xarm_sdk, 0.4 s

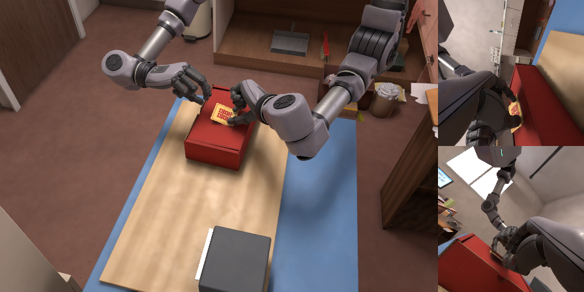R 434 -15 930, -23 75 -62, -29 55 78, 14, tips 15 32 124, 22 61 125, 5 61 125, -11 40 66, -27 37 59. L 410 68 909, 26 -66 -70, 85 50 -15, 15, tips 14 -25 125, 22 -66 126, 5 -43 74, -11 -40 66, -27 -38 59. Base. Camera 918 461 1515, -50 -43 -75, -66 75 0
right.set_servo_cartesian([434.5, -14.5, 930.2, 128.1, 5.0, -159.0])
right.set_gripper_position(125)
right.move_thumb(14.9, 32.2, 124.4)
right.move_index(21.7, 61.3, 125.3)
right.move_middle(5.0, 61.2, 125.0)
right.move_ring(-11.3, 40.4, 65.9)
right.move_little(-27.0, 37.3, 59.1)
left.set_servo_cartesian([410.4, 67.9, 908.7, -167.8, 44.2, 128.7])
left.set_gripper_position(131)
left.move_thumb(14.1, -25.2, 124.5)
left.move_index(22.2, -66.4, 125.7)
left.move_middle(5.0, -43.4, 74.3)
left.move_ring(-11.3, -40.1, 66.1)
left.move_little(-27.1, -37.9, 59.3)
base.move(0.0, 0.0, 0.0)

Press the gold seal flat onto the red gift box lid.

right.set_servo_cartesian([459.3, -33.4, 957.5, 129.8, 5.4, -158.9])
right.set_gripper_position(123)
right.move_thumb(15.3, 32.6, 124.6)
right.move_index(21.8, 60.8, 125.1)
right.move_middle(5.0, 62.0, 125.0)
right.move_ring(-11.4, 40.5, 65.4)
right.move_little(-27.3, 37.3, 59.2)
left.set_servo_cartesian([409.3, 69.0, 915.6, -167.8, 43.8, 128.8])
left.set_gripper_position(152)
left.move_thumb(17.3, -23.3, 125.2)
left.move_index(22.2, -66.2, 126.0)
left.move_middle(5.0, -43.5, 74.6)
left.move_ring(-11.4, -40.2, 66.6)
left.move_little(-27.1, -37.9, 59.4)
